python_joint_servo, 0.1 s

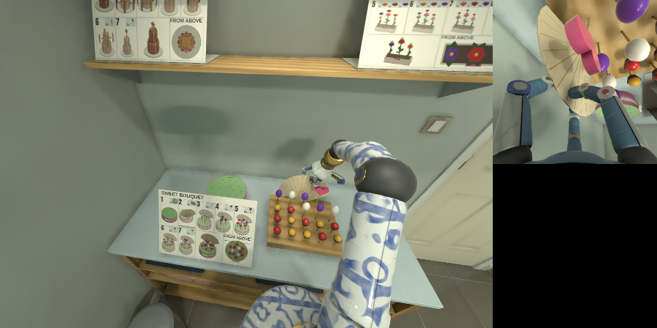R joints 19 43 10 77 8 48 -136, 667 -74 1013, 27 18 -95, -49 87 3, 32, tips 0 -34 147, -3 -2 135, -31 16 147. Torso joints 594. Base. Camera 25 162 1628, 76 10 -64, 12 -99 0
arm.servo_j([0.331, 0.744, 0.183, 1.349, 0.148, 0.833, -2.373])
arm.gripper.move(0.032)
arm.move_thumb(0.000, -0.034, 0.147)
arm.move_index(-0.003, -0.002, 0.135)
arm.move_middle(-0.031, 0.016, 0.147)
torso.move(0.594)
base.move(0.000, 0.000, 0.000)

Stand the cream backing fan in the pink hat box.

arm.servo_j([0.331, 0.742, 0.183, 1.347, 0.148, 0.837, -2.372])
arm.gripper.move(0.037)
arm.move_thumb(0.000, -0.035, 0.147)
arm.move_index(-0.010, -0.006, 0.128)
arm.move_middle(-0.028, 0.019, 0.147)
